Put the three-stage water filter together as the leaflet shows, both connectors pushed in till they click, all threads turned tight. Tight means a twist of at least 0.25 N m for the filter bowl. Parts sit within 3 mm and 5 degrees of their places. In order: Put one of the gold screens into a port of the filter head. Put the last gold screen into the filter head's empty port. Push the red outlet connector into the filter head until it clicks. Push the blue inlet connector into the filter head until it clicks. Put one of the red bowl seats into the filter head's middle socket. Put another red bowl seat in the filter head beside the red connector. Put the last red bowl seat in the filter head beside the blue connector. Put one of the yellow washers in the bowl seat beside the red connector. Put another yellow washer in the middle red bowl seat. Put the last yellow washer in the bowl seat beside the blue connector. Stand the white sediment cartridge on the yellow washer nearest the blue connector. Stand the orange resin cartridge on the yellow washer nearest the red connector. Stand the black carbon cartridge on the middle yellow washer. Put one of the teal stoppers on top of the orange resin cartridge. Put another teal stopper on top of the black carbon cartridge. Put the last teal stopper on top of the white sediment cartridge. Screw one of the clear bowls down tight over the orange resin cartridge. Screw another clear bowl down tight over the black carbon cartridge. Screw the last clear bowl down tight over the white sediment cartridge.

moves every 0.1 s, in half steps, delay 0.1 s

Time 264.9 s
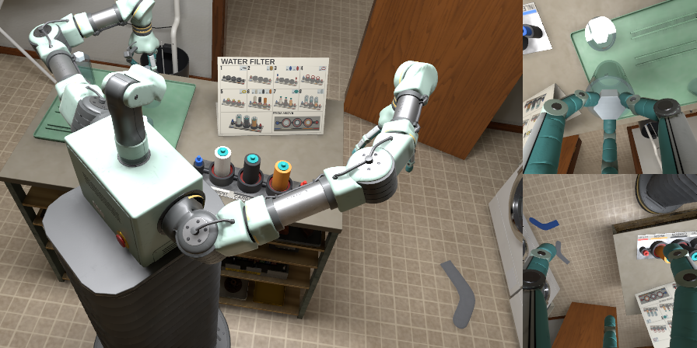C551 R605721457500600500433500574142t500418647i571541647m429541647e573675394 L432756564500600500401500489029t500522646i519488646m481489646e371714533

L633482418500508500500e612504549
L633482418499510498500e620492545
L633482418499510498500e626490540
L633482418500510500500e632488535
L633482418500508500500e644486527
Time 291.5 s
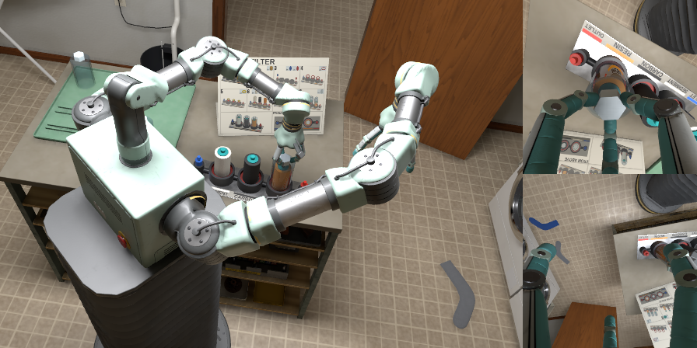C551 R606721456500600500433500574142t500418647i571541647m429541647e573675394 L548784498499600500420500441030t500523647i520488646m480489646e484703518

L497496500499562498500
hold
hold
hold
hold
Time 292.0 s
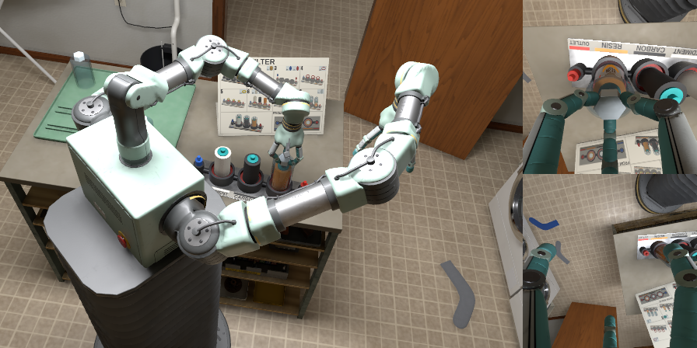C551 R606721456500600500433500574142t500418647i571541647m429541647e573675394 L548784498500600500407500464030t500523647i520488646m481489646e484703518

Lt500487494i485511492m517509492
Lt500495499i495504498m506503498
Lt500501500i501500500m499500500
Lt500502500i502499500m498499500
Lt500503500i503498500m498498500
Lt500503500i503498500m497498500
Lt500506499i505497500m494496499
hold
Li503498500m496498500
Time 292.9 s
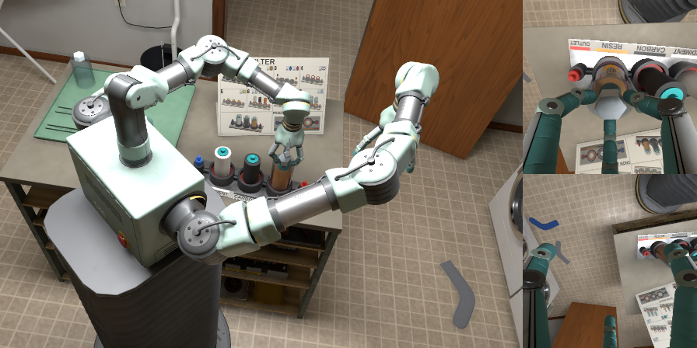C551 R606721456500600500433500574142t500418647i571541647m429541647e573675394 L548783498500600500407500464043t500531647i526485646m475486646e484703518

Lt500501500
L497498500500496500500
L497498500500484500500
L496498498500464500500
L496498498500428500500
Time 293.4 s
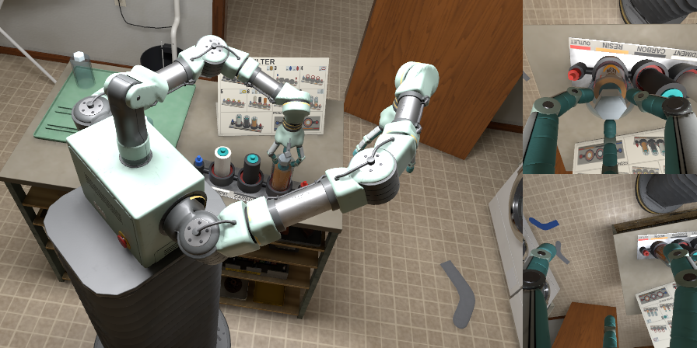C551 R606721456500600500433500574142t500418647i571541647m429541647e573675394 L548784498500600500408500460048t500532646i528484646m472484647e484703518

L496498498500394500500
L496498501500370500500
L496498501500358500500
L496498501500352500500
L497498500501350502500
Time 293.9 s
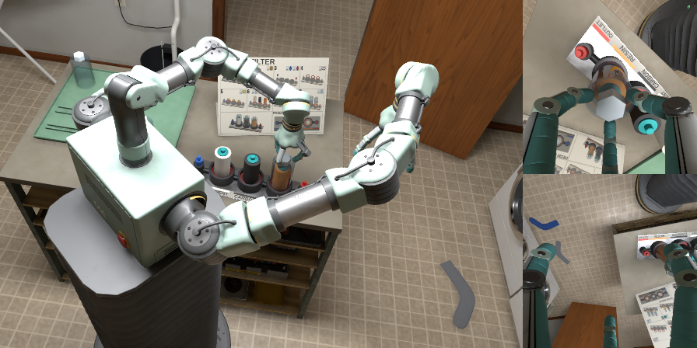C551 R606721456500600500433500574142t500418647i571541647m429541647e573675394 L548784498500600499470499405048t500532646i528484646m472484647e483705519

L497496500501350502500
L496496498500352500500e501524502
L494496500502352499500
L494498500502352499500
L496498501500352500500
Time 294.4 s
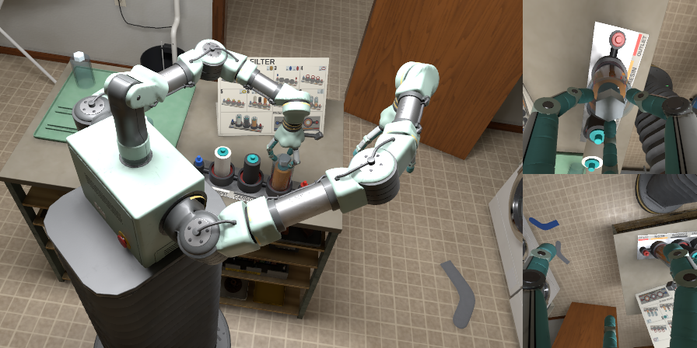C551 R606721456500600500433500574142t500418647i571541647m429541647e573675394 L548784498500600500557500418048t500532646i528484646m472484647e483707519

L497498500500352500500
L497498500500350500500
L497496500500350500500
L496498498500350500500
L496498498500352500500e503532497
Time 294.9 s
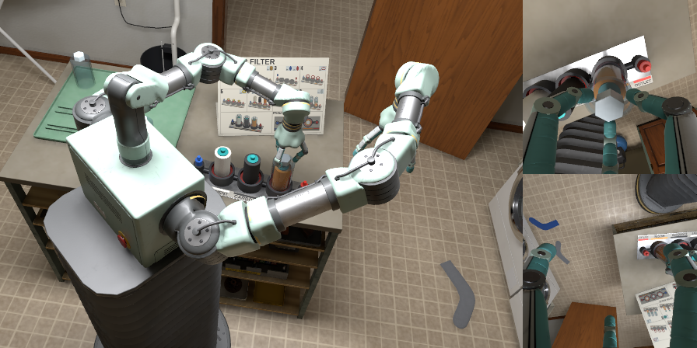C551 R606721456500600500433500574142t500418647i571541647m429541647e573675394 L549784498500600500599500515048t500532646i528484646m472484647e482712520

L496498498501352502500
L496498501501352502500
L496496501500350500500
L497496500500358500500
L496498498500396500500
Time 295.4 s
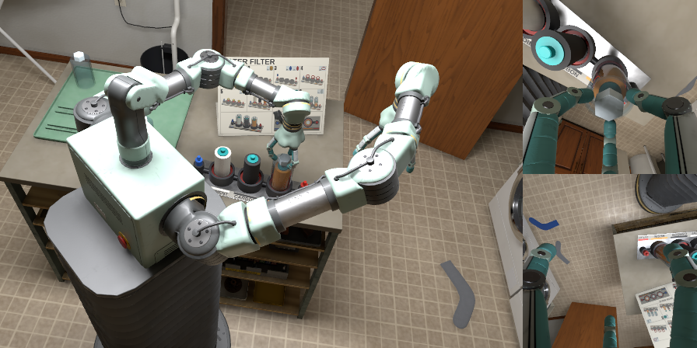C551 R606721456500600500433500574142t500418647i571541647m429541647e573675394 L548784498500600500549500587048t500532646i528484646m472484647e482716520

L496498498500440500500
hold
hold
hold
hold
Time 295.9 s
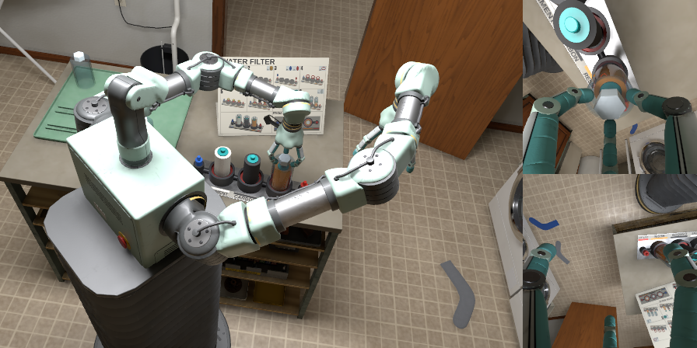C551 R606721456500600500433500574142t500418647i571541647m429541647e573675394 L548784498500600500515500599048t500532646i528484646m472484647e481718520

Lt500496500i497502500m504502500
Li496502500m505502500
Lt500496500i496502500m505502500
Lt500496500i496502500m505503500
Lt500496500i496503500m504503500
Lt500496500i496503500m504503500
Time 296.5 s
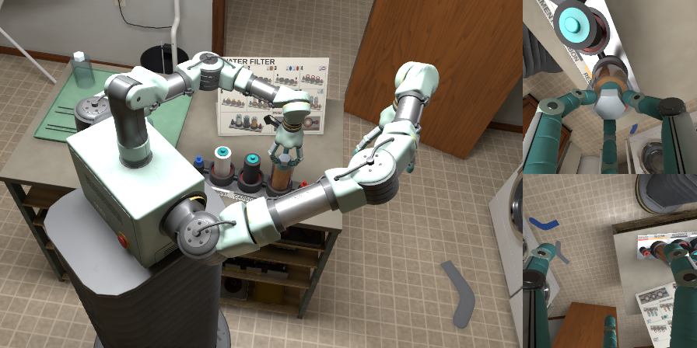C551 R606721456500600500433500574142t500418647i571541647m429541647e573675394 L548784498500600500516500599035t500526646i522487647m479488647e481718520

Lt500496500i496503500m505503500
Lt500497499i496502498m505503498
Lt500491496i488507494m513507493
Lt500485493i480511489m520512488
L496498501500506500500t500483492i479512488m522512487
L496496501500544500500t500484493m521512488
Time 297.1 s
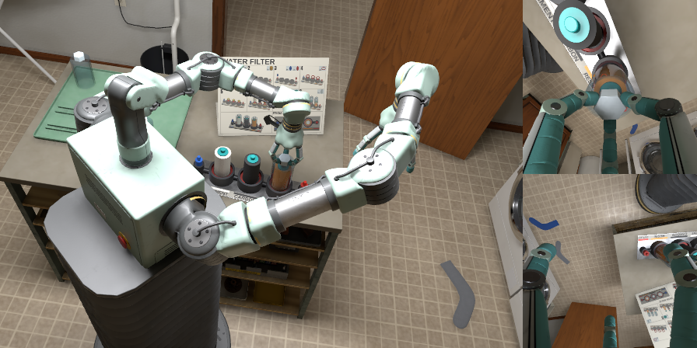C551 R606721456500600500433500574142t500418647i571541647m429541647e573675394 L548784498500600500516500599030t500524646i520488646m481489646e481718520

L496496501500590500500
L497496500500626500500
L497496500500642500500
L497496500499648498500
L496496501499650498500
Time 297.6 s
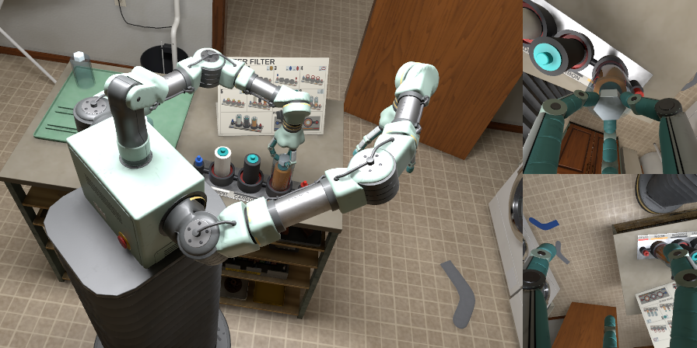C551 R606721456500600500433500574142t500418647i571541647m429541647e573675394 L548784498499600500573500568030t500523646i520488646m481489646e482715520

L496496501499652498500
L497496500500652500500
L498496501500652500500
L498496501499652498500
L498496501499650498500e508492494
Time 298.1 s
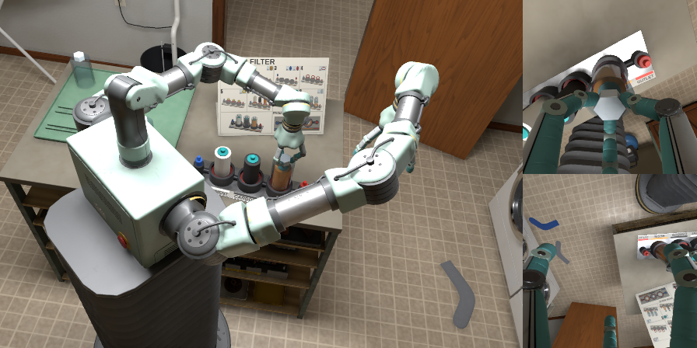C551 R606721456500600500433500574142t500418647i571541647m429541647e573675394 L548784498499600500593501463030t500523646i520488646m480489646e483709520

L498496501499650498500
L497496500500652497500i481513489
L497496500500652497500
L497496500499652498500
L497496500500644500500m522511488
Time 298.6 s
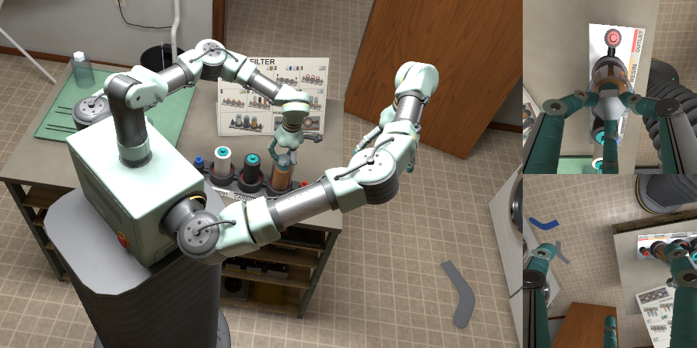C551 R606721456500600500433500574142t500418647i571541647m429541647e573675394 L548784498500600500517500401030t500523646i520488646m480489646e483706519

L499496498500606500500
L497496500i483515490m524508488
Li487517491m527506488
Li489519491m529503487
Li490520491
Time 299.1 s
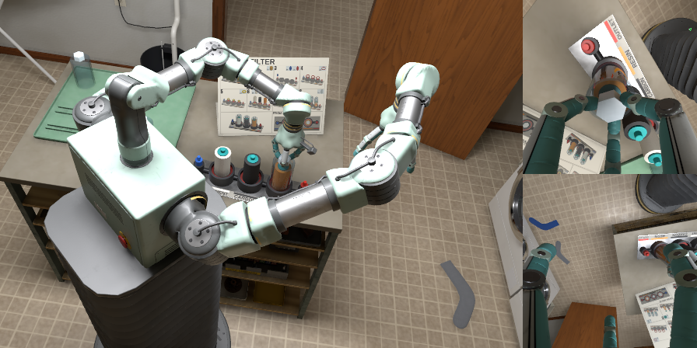C551 R606722456500600500433500574142t500418647i571541647m429541647e573675394 L549784498500600500473500404030t500523646i515485645m476493646e484705518

L493496501500504500500
Li491521491m530502487
hold
Lt500488495i490514493m523504490
Lt500496499i497505499m508501498
Lt500501500i501500500m499500500
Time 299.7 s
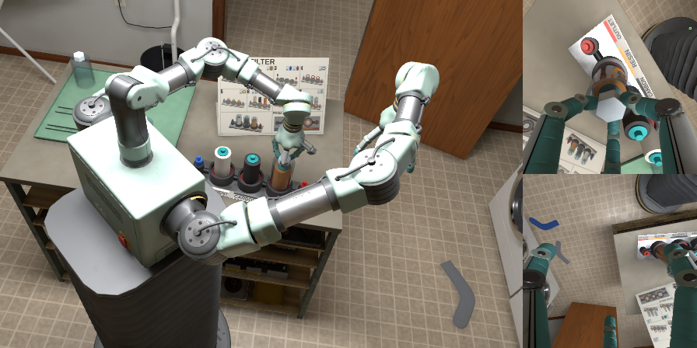C551 R606721456500600500433500574142t500418647i571541647m429541647e573675394 L549784498499600500472500404031t500524646i515485645m476493646e484705518

Lt500502500i502499500m498499500
Lt500503500i503499500m498498500
Lt500503500i503499500m497497500
Lt500508500i510498500m495494500
Li510500500m497493500
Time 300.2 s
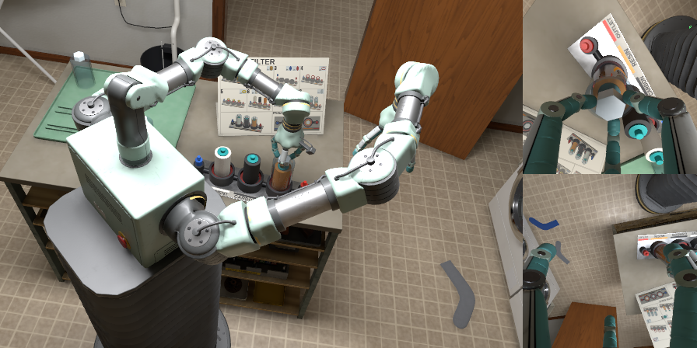C551 R606721456500600500433500574142t500418647i571541647m429541647e573675394 L548784498499600500471500404040t500528646i519482646m472491647e483705519

Lt500504500
Lm500497500
L497494500i502501501
L494478500m501499500
L490460501502498499500
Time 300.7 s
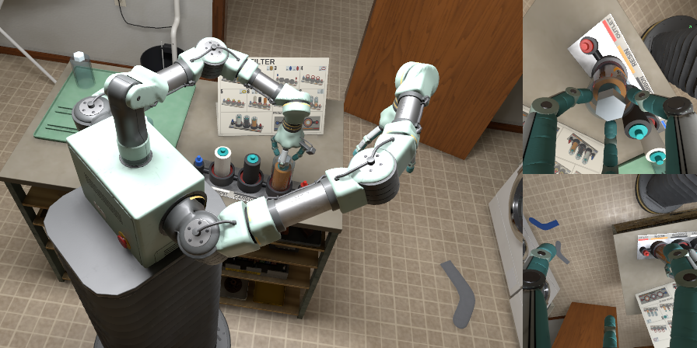C551 R606721456500600500433500574142t500418647i571541647m429541647e573675394 L548784498499600500471500404051t500534647i529483647m470484647e483705518

L471446509502488499500
L448444516500476500500
L423454527500462500500
L404470532500454500500
L395484537500448500500
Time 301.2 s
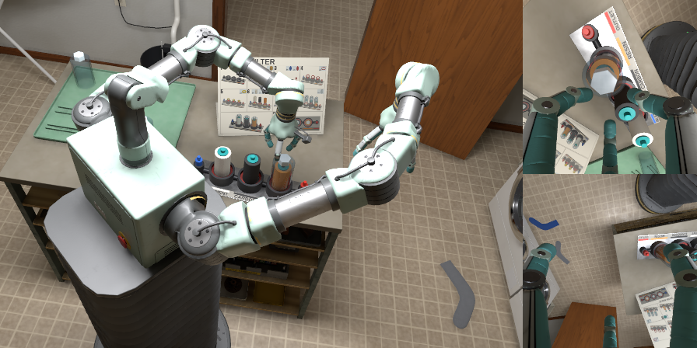C551 R606721456500600500433500574142t500418647i571541647m429541647e573675394 L539775501500600501487501401051t500534647i529483647m471484647e474697526

L391496538498446501500
L391500538498446501500
L391504535500446500500
L391504535500446500500
L391506535500446500500
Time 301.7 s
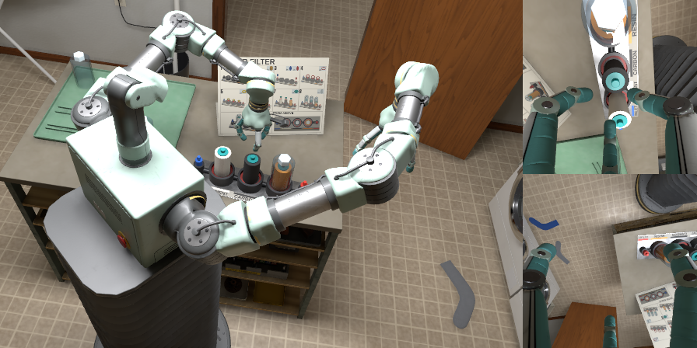C551 R606721456500600500433500574142t500418647i571541647m429541647e573675394 L520775508500600500520500402051t500534647i529483647m471484647e459697535

L389506537500446500500
L389506537498446501500
L389506537498446501500
L391506535498446501500
L391506535501448502500
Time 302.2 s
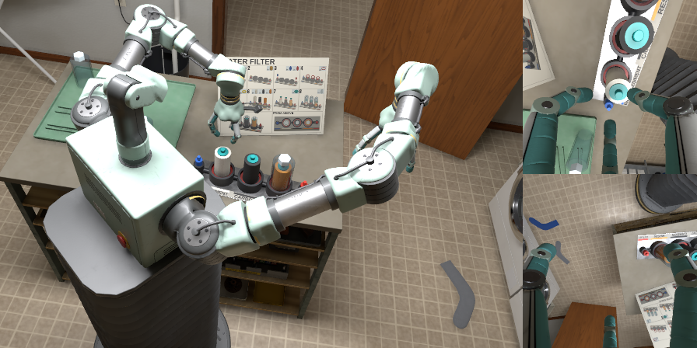C551 R606721456500600500433500574142t500418647i571541647m429541647e573675394 L499776516500600500554499416051t500534647i529483647m471484647e438699543

L392506534501446502500
L392506537501446502500
L394506536500446500500
L392506537500446500500
L392506534500446500500
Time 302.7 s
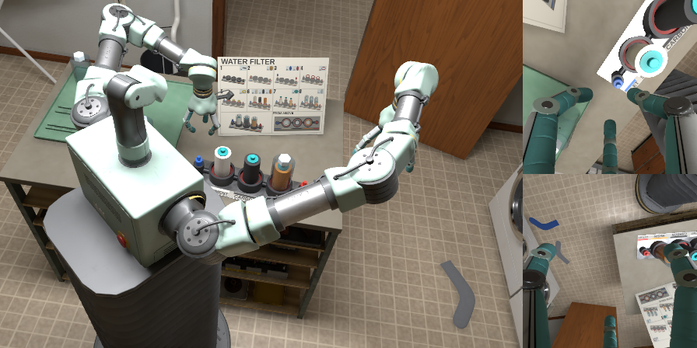C551 R606721456500600500433500574142t500418647i571541647m429541647e573675394 L476778524501600500583499444051t500534647i529483647m471484647e410703546

L391506535500446500500
L392504534501448502500
L394504536501448502500
L392504534500446503500
L392506534498446501500
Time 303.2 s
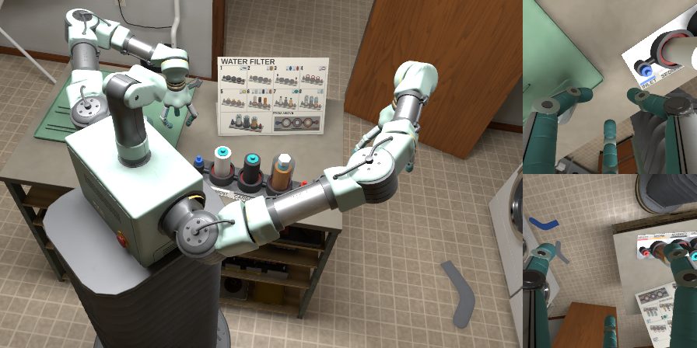C551 R605721457500600500433500574142t500418647i571541647m429541647e573675394 L454779531500600500597500478051t500534647i529483647m471484647e385707540

L392506534500446500500
L392506534500446500500
L395506534501448502500
L404508532501452502500
L416512527501458502500
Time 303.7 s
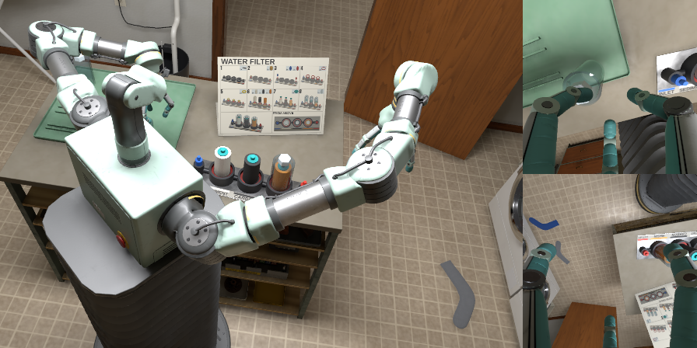C551 R605721457500600500433500574142t500418647i571541647m429541647e573675394 L433781539500600500599500514051t500534647i529483647m471484647e364711529

L436518520500468500500
L455524512500478500500
L475520505
L487512500501494502500
hold
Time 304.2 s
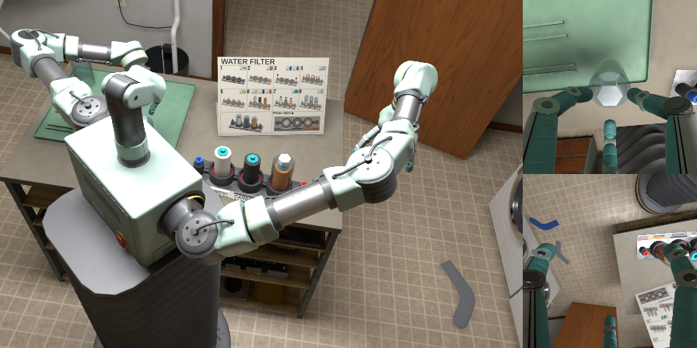C551 R605721457500600500433500574142t500418647i571541647m429541647e573675395 L425785542500600500596500529051t500534647i529483647m471484647e357713523

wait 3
L500496497
L502496496
L505496496
hold
L503496495
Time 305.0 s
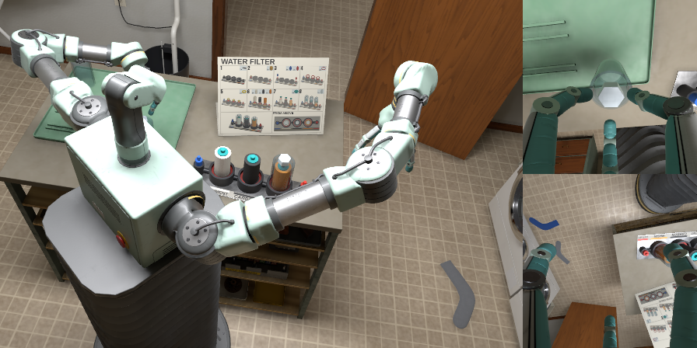C551 R605721457500600500433500574142t500418647i571541647m429541647e573675394 L424786542500600500596500529051t500534647i529483647m471484647e357713523

L502496496
hold
hold
L499524498500498500500
L499548498500496500500
L499548498
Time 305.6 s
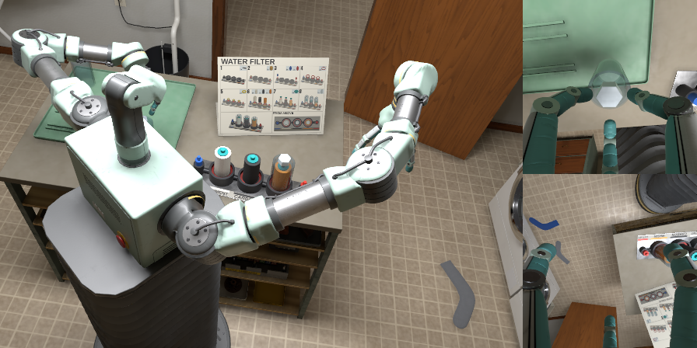C551 R605721457500600500433500574142t500418647i571541647m429541647e573675394 L425786541500600500596500529051t500534647i529483647m471484647e358713524

hold
L500510497
hold
hold
hold
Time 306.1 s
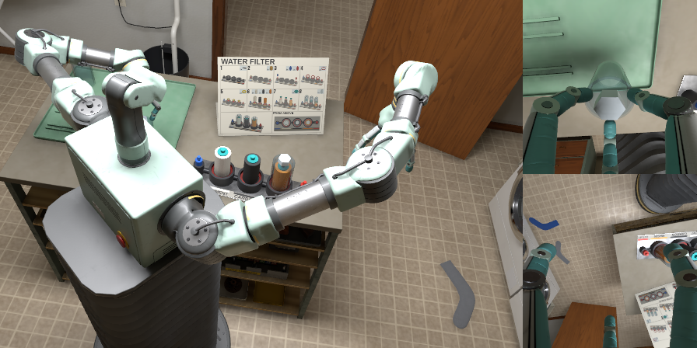C551 R605721457500600500433500574142t500418647i571541647m429541647e573675394 L425793542500600500595500531051t500534647i529483647m471484647e359713525

Lt500495500i495503500m505503500
hold
Lt500495500i495503500m505503500
Lt500495500i495503500m505503500
Lt500495500i495503500m505503500
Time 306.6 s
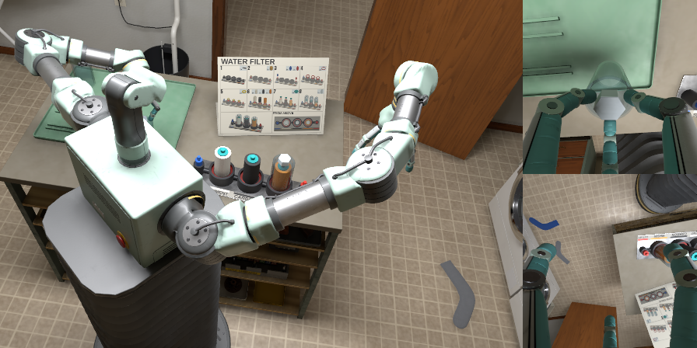C551 R605721457500600500433500574142t500418647i571541647m429541647e573675394 L425793542500600500595500531040t500528647i524486647m476486647e359713525

Lt500495500i495503500m505503500
Lt500495500i499501499m501500499
Lt500499500i497502499m503501499
Lt500489495i483510492m517510492
Lt500478488i470517481m530518481
Lt500471483i463521472m537521472
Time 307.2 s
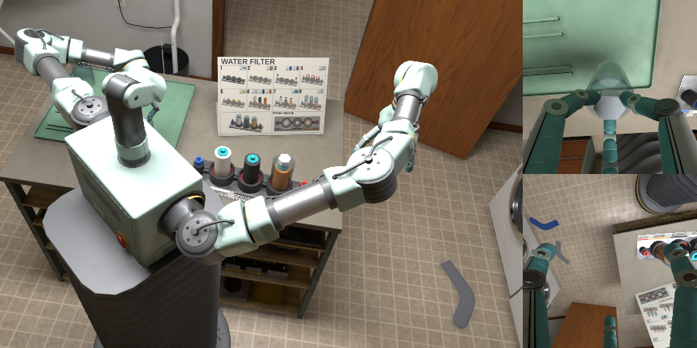C551 R605721457500600500433500574142t500418647i571541647m429541647e573675394 L425793542500600500595500531030t500523646i520489647m480489647e359713525

hold
L500494497
L500490497
L502480496
L503464495500498500500
L518448490500492500500
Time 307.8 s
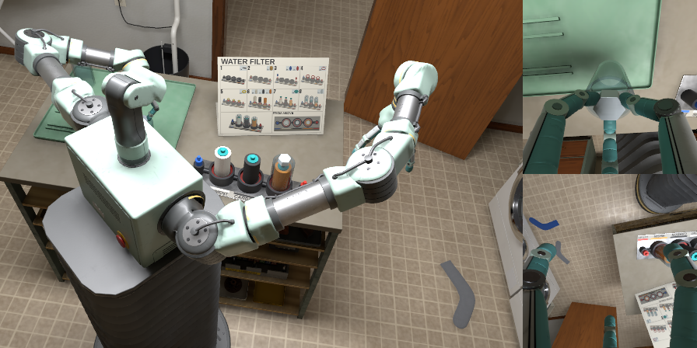C551 R605721457500600500433500574142t500418647i571541647m429541647e573675394 L425792542500600500595500531029t500522645i520489646m480489646e359713525

L540434482500482500500
L568426471500472500500
L591422462500462500500
Re499502508 L606422454500456500500e596466563
L613422451500452500500e613458564
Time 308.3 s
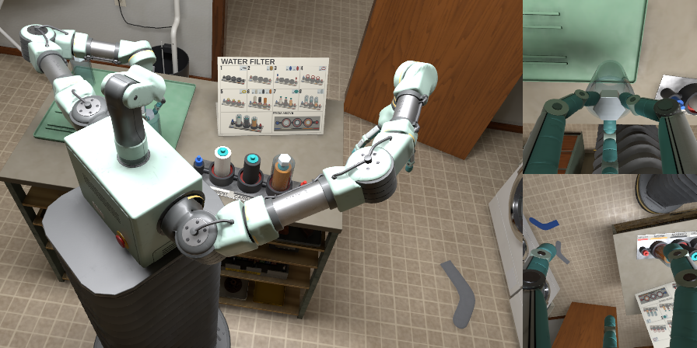C551 R605721457500600500433500574142t500418647i571541647m429541647e573675394 L436779538500600500589500546029t500522645i520489646m480489646e368710532

L616420451500450500500
L615422449500448500500
L615422449500448500500
L615422449500450500500
L616422451500450500500
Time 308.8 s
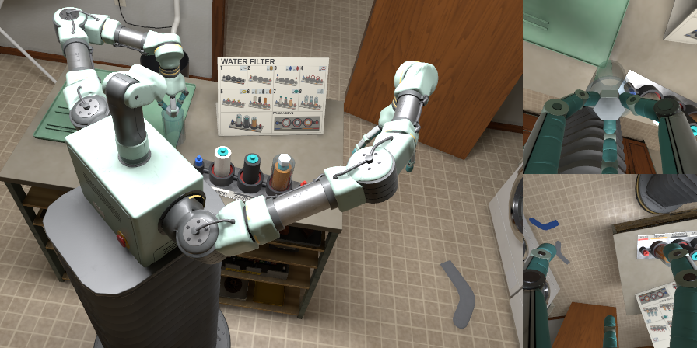C551 R606721457500600500433500574142t500418647i571541647m429541647e573675394 L457766530500600500571500570029t500522645i520489646m480489646e387703541

L616422451500450500500
L617428450500450500500
L616440448500450500500e642462503
L616454448500450500500e638468495
L616470451500450500500
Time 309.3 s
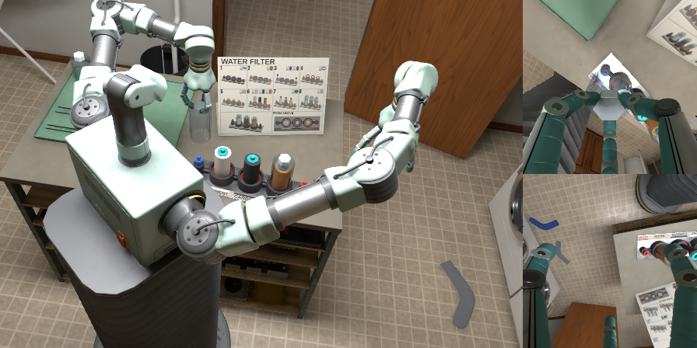C551 R606721457500600500433500574142t500418647i571541647m429541647e573675394 L482751520500600500540500592029t500522645i520489646m480489646e419693545

L616482451500448500500
L616490451499448498500
L616492451499450498500
L616494451500450497500i463520472
L609496455502452499500
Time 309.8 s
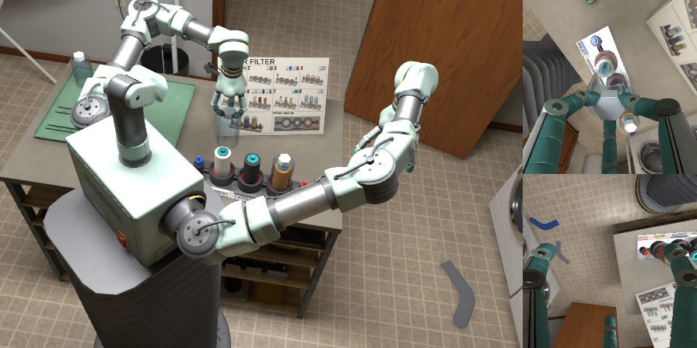C551 R606721456500600500433500574142t500418647i571541647m429541647e573675394 L506748511499600500507500600029t500522645i520489646m480489646e445692540

L597504457502456499500
L575514465500466500500
L549524477500478500500
L526524488500488497500
hold
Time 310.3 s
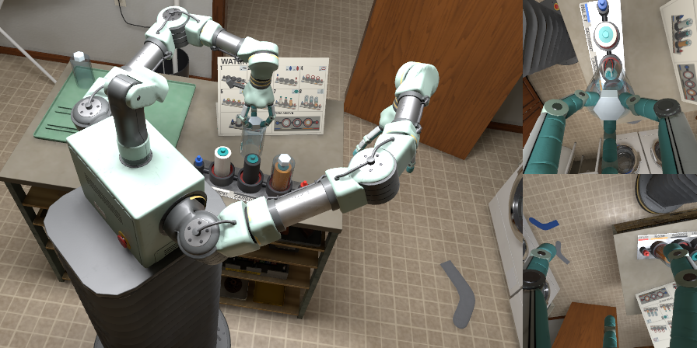C551 R606721456500600500433500574142t500418647i571541647m429541647e573675394 L522750504499600500482500598029t500522645i520488646m480489646e459694535

hold
hold
L496498498
hold
hold
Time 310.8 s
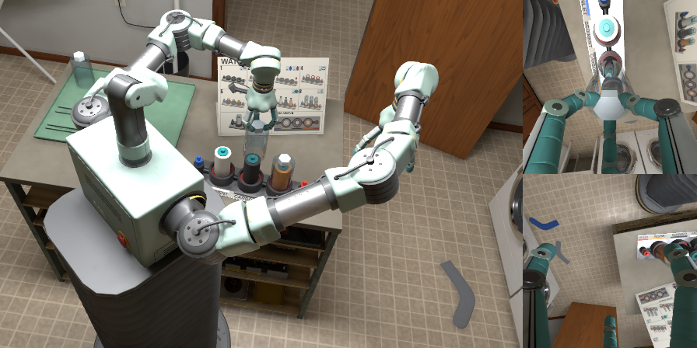C551 R606721456500600500433500574142t500418647i571541647m429541647e573675394 L523752504500600500480500598029t500522645i520488646m480489646e460696535

hold
hold
L493498501
hold
L493498501
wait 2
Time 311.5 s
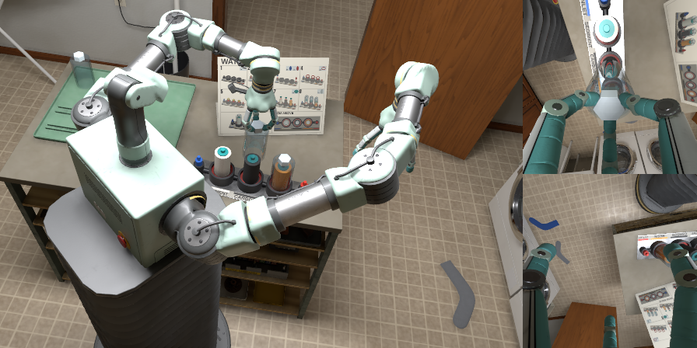C551 R606721456500600500433500574142t500418647i571541647m429541647e573675394 L523753504500600500480500598029t500522645i520488646m480489646e459696535

hold
L496512501498500501500
L496528501497500500500
L496548501
L496562501
L497580500
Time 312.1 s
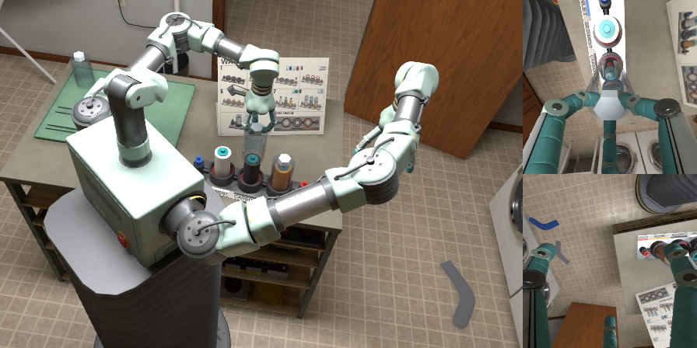C551 R606721456500600500433500574142t500418647i571541647m429541647e573675394 L523757504500600499480501598029t500522645i520488646m480489646e459699536

L496592498
L496594498
L496586498
L496566498
L497546500
